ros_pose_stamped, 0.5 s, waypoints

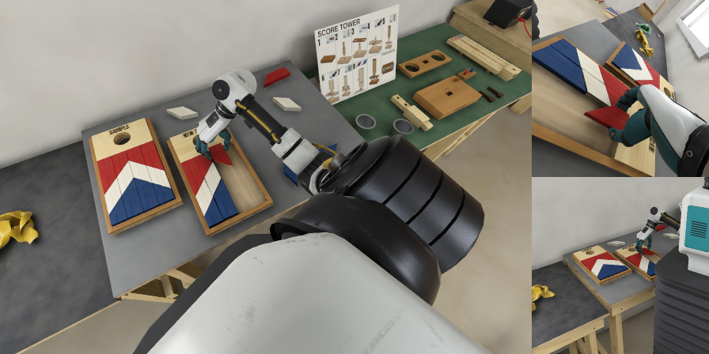R 445 -281 58, 0 0 -100, 34 94 0, 40, tips 16 19 124, 24 74 125, 7 74 125, -10 43 56, -22 42 51. Base. Head -48 60. Camera 38 -54 667, 33 -37 -87, -74 -67 0
pose: {position: {x: 0.4451, y: -0.2810, z: 0.0584}, orientation: {x: 0.170, y: 0.985, z: 0.002, w: 0.001}}
gripper: {position: 0.0396}
thumb: {thumb_x: 0.0159, thumb_y: 0.0193, thumb_z: 0.1242}
index: {index_x: 0.0242, index_y: 0.0739, index_z: 0.1255}
middle: {middle_x: 0.0066, middle_y: 0.0739, middle_z: 0.1251}
ring: {ring_x: -0.0105, ring_y: 0.0428, ring_z: 0.0558}
little: {little_x: -0.0223, little_y: 0.0422, little_z: 0.0508}
base: {forward: 0.0000, left: 0.0000, turn_left: 0.000}
head: {pan: -0.838, tilt: 1.048}

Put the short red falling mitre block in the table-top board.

pose: {position: {x: 0.4513, y: -0.2788, z: 0.0436}, orientation: {x: 0.173, y: 0.983, z: 0.058, w: 0.008}}
gripper: {position: 0.0247}
thumb: {thumb_x: 0.0171, thumb_y: 0.0336, thumb_z: 0.1213}
index: {index_x: 0.0235, index_y: 0.0663, index_z: 0.1243}
middle: {middle_x: 0.0063, middle_y: 0.0665, middle_z: 0.1232}
ring: {ring_x: -0.0107, ring_y: 0.0429, ring_z: 0.0556}
little: {little_x: -0.0215, little_y: 0.0413, little_z: 0.0508}
base: {forward: 0.0002, left: 0.0002, turn_left: -0.001}
head: {pan: -0.826, tilt: 1.045}
